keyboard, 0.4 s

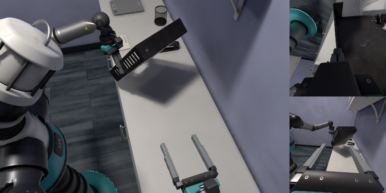R 93 579 265, -31 9 95, 95 5 30, 80. L -99 755 695, 32 90 -30, 68 0 73, 3. Camera 946, 0 81 59, 100 0 0

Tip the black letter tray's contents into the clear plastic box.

L> d15 r6 w1 k5 q11 l8 x3
